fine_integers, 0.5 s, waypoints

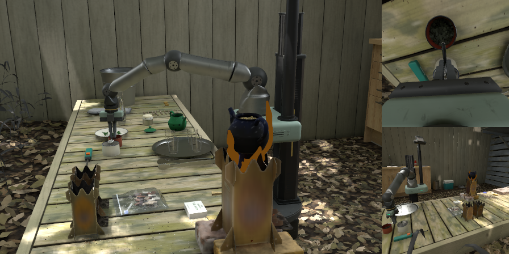R 711 -179 81, 1 6 -100, -99 17 0, 6. Base. Camera 646 1833 679, -16 -95 -28, -99 17 -2
71110,-17948,8063,-19930,23672,600,602,0,0,0

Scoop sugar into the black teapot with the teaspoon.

71032,-18640,8026,-18678,22148,2847,15,-2,53,0
